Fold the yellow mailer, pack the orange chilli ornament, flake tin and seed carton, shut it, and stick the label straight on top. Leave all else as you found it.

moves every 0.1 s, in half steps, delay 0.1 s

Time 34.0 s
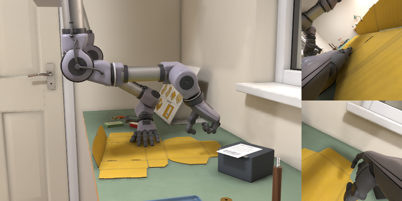C509 R543578536484596521597512522026t515518608i523575610m505543574r489540566l473538559e445516512 L491608590503594466498535594029t556396574i530357597m505346601r480356598l456378585e439514615

R595560534493512511500 Lr502513512
R590558532493510511500
R554538524 Lr502514513
Lm500528522r502513512
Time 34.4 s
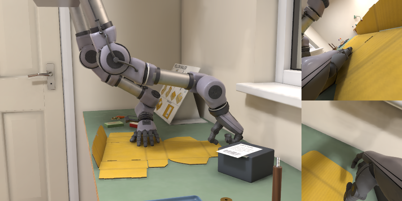C509 R562589541476595518597521514026t515518608i523575610m505543574r489540566l473538559e471512520 L491608590503594466498534594030t556396574i530357597m505346601r480356598l456378585e439514615

R494506506
hold
R499504505
R493516504 Lm500527522
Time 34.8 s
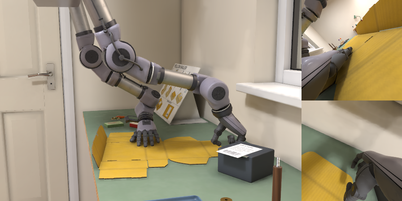C509 R563590541477596518597521514026t515518608i523575610m505543574r489540566l473538559e475511521 L491608590503594466498535594030t556396574i530357597m505346601r480356598l456378585e439514615

R490528503
R490534503500502500500
R490532503 Lr502512512
R486520504
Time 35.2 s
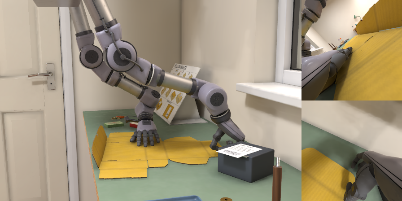C509 R562595541477596518597521513026t515518608i523575610m505543574r489540566l473538559e476510522 L491608590503594466498534594030t556396574i530356596m505346601r480356598l456378585e439514615

R480508502 Li497525520
R472508503 Lm500528523
R472506503
R477496505
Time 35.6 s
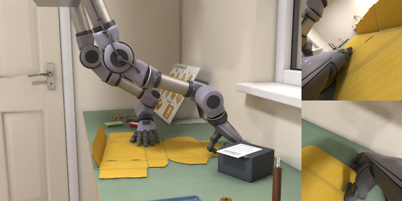C509 R559596541478596518597520513026t515518608i523575609m505543574r489540566l473538559e474511521 L491608590503594466498534594030t556396574i530356596m505345601r480355597l456378585e439514615

R483486503i500498501
R487476506 Lm500529523
R487466506i499494499
R483452506i499492498
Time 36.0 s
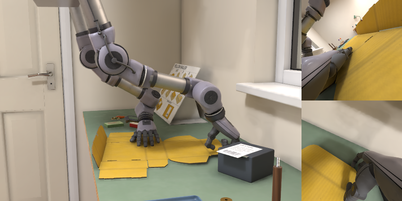C509 R558592541478596518597520512028t515518608i524580611m505543574r489540566l473538559e470512521 L491608590503594466498534594030t556396574i530356596m505346601r480355598l456378585e439514615

R478442506i499491498 Lm500530523
R473438505
R465438505i499490497
R460440503i499489497
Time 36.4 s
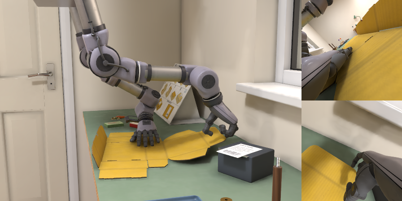C509 R555579541478596518597520512028t515518608i524578611m505543574r489540566l473538559e463514521 L491608590503594465498535594030t556396574i530356596m505346601r480355598l456378585e439514615

R455444504i499489497
R450450502i499489497
R453462503
R479502503i499490498
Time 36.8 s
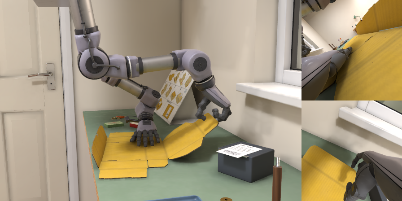C509 R549566541479596518597519512026t515518608i524576609m505543574r489540566l473538559e455515522 L491608590503594466499535594030t556396574i530356596m505346601r480355598l456378585e439514615

R509544504
R528576504 Lr502513511
R532586506500498507500i499492500
R536582506497498511500
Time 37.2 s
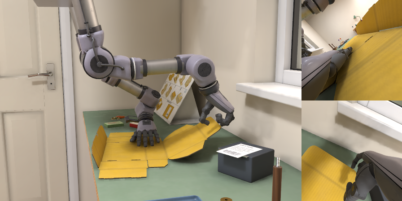C509 R554574541478596518597520513025t515519608i523573608m505543574r489540566l473538559e459515521 L491608590503594466499535594030t556396574i530356596m505346601r480356598l456378585e439514615

R539574507496496516500
R531568505496492521500 Lr502514512
R521562504496488524500i500499500
R501550502495490519500i500506501 Lr502514513
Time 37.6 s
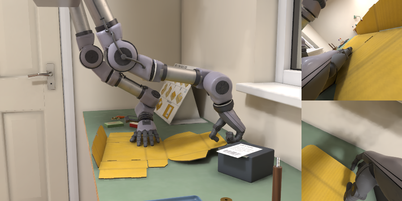C509 R561588541465592515593533516021t515519608i523566608m505543574r489540566l473538559e477510522 L491608590503594466498534594030t556396574i530356597m505346601r480356598l456378585e439514615

R483534503497492514500i501507501
R463520501i500506501
R460508503 L490534522
R469504502 L489522516r502513513
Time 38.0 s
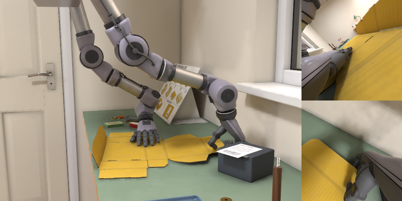C509 R557594540457589511589541520025t515519608i523573609m505544574r489540566l473538559e485506523 L491608590503594466499534594030t556396574i530356597m505346601r480356598l456378585e439514615

R484502505 L490508511
L490498503i497523518
Ri500498499 L491492501i497522515
Ri500497499 L492486502i498520513m500523516
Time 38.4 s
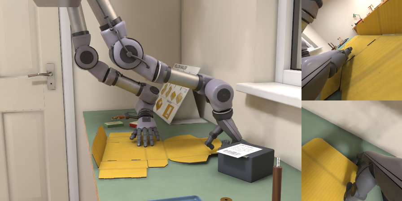C509 R556594540457590511590540519027t515518608i524576610m505544575r489540566l473538559e481508522 L491605589502595469498531595021t556396574i529365605m505354609r481363606l456378585e434515611

L493480504i498516510m500521514r501503503
Rm500499500 L493472516i499510506r500496497
Ri500497498 L497464525i499503502m500511507r499491492
L513466534508490502500i501491495m500502501r499491491
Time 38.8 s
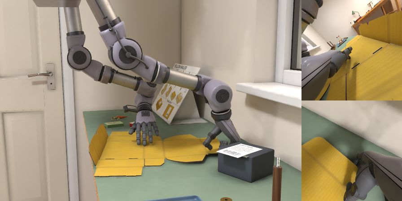C509 R554594541457589511589541520025t515518608i523574610m505543574r489540566l473538559e480509522 L490599591502597475497525597005t556396574i527381616m505372622r481366608l456378585e428515607

Ri500499500 L539474533507482503500i502483488m500487492
L566486528507474503500i502483487m500481486r499495494
L589494519507468500500i501488490m500481486
Ri500501500m500501500 L600500514507466500500i501492492m500488490
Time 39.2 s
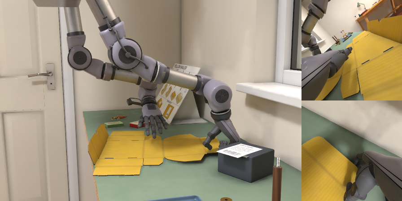C509 R554594541457589511589541520024t515519608i523573609m505543574r489540566l473538559e480509522 L499594597503598479483521596020t556396574i529363604m505359614r480357599l456378585e428516609

L594504509505468501500i501495495m500491491
R500502500 L577518496503474501500m500495494
L551534481502484499500
L526546470
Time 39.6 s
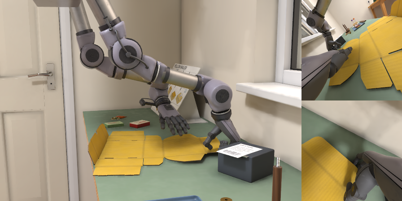C509 R554594541457590511589540520025t515519608i523574609m505544574r489540566l473538559e480509522 L517596597506598483463518591029t556396574i530357597m505347603r480356598l456378585e440514610

L516550472
L505548485
L498544501
L493544511
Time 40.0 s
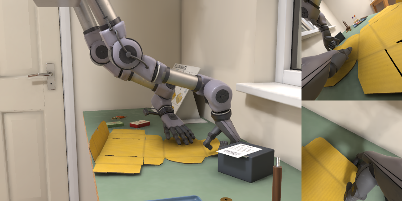C509 R554594541457590511589541520026t515519608i523575610m505544574r489540566l473538559e480508522 L520605593507598482462519591032t556396574i531355595m505343597r480354595l456378585e450511611

L489546513m500505507r500502503
L489538513i499506507m500508510r500503504l500501501
Li499507509l500501501
L487526510m500510513r501505507
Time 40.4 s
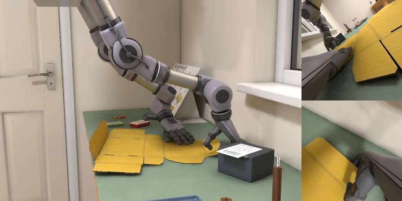C509 R554594541457590511589540520025t515519608i523574610m505544574r489540566l473538559e480508522 L521608594511597477464525590036t556396574i531350588m505339591r479349589l455376583e458508616

Lm500512516r501507509l500501502
Lt500501501i499508510m500514517r501508510
Li499509512m500514518r501510512l501502503
R499500498 Li499510513m500514517r501510513l501503504
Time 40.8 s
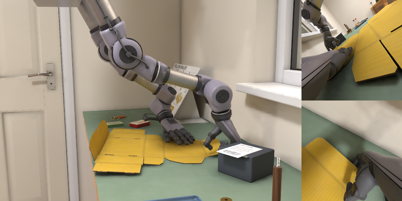C509 R554594541457590511589540520025t515519608i523574610m505544574r489540566l473538559e480508522 L521608594511597477464526590036t556396574i531351589m505339592r479350590l455376583e458508617

Li499511513m500515518r501511513l501503504
R499500498 Li498512514r501511513l501504504
Lt499500500i498513515m500515518r501512514l501503503
Li498513515m500516518r502513515l501503503
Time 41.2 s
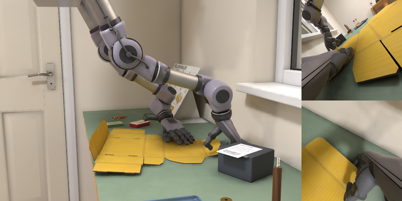C509 R555594541457590511589540520025t515519608i523574610m505544574r489540566l473538559e480508522 L521608593512596476464527590035t556397575i531352590m505341594r479351592l456378585e458508617

Lt499499500i498514515m500518519r502514515l501503503
R493494500i500499500 Lt500499500i498515516m500519520r502516517l501503504
R479480501 Li498516517m500520520r502516517
R469468502500494500500 Li498516516m500521520
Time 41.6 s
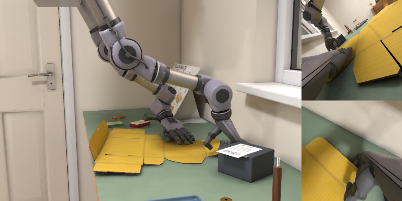C509 R554594540457590511589541520027t515518608i524577611m505544574r489540566l473538559e480509522 L521608593512596475465528590033t555396575i531354593m505342596r480353594l456379587e458508617

R464462503500482500500 Lt501500500i498517516m500522521r502516516l500501501
R461466505502472499500i499494498 Li498518517m500522520r502516515l500501501
R455472506504466495500i499493498 Lm500523520
R449482508506466494500i499492498 Lt499500500m500523520
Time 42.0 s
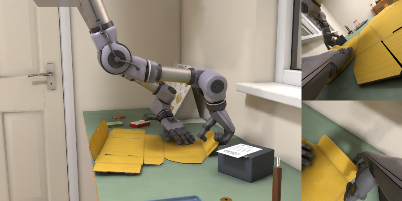C509 R548586540457590505587539531027t515518608i524578610m505544574r489540566l473538559e472512521 L522607593513596474465529589031t556396574i530355595m505344599r480355597l456380588e457508617

R445492510506470494500 Lt500500499i498517516l500498498
R455500511505478497500 Lt499500500i498518516m500523520r502515513l499498497
R470504509502488499500
R498504504499502503500 Li498518516
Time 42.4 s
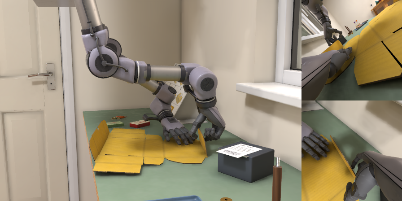C509 R541584541461592501581534547025t515518608i523574610m505544574r489540566l473538559e463514520 L522607592513596474465529589030t555396574i530356596m505345600r480356598l456379586e457508617

R524506502498518508500 Li498518517m500523520l500499499
R547510500496528509500i500497499 Lm500524521
R556514499498532508500 Lr502515514
R547510497502530511500t500497500i500502500
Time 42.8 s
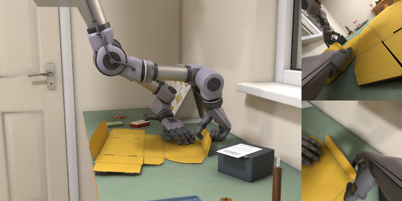C509 R547585540457590504585539536024t515518608i523571609m505544574r489540566l473538559e468513521 L522607592513596474465529589030t555396574i530356596m505345600r480356598l456378585e457508617

R536498494504526514500t500494504i501507505 Lm500525521
R518488491509524518500t500491508i501510508 Lm500525522r502514513
R506480487513522522500t500489513i501513513
R500476484514522524500t500489512i501513512 Lm500526522
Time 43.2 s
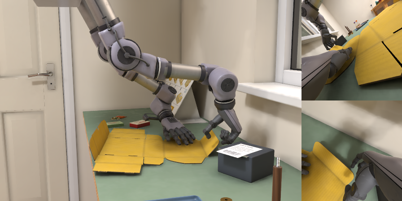C509 R554583539450585517586547521035t515511614i524579615m505544574r489540566l473538559e479509519 L522607592513596474465529589030t555396574i530356597m505345601r480356598l456378585e458508617

R498474485514522524500t500492508i501510508 Li498518516m500525521
R499474487516520526500i500505503
R497476488516520526500i500502501 Li498518515
R498480489511516519500t500498500 Lm500525521r502513512
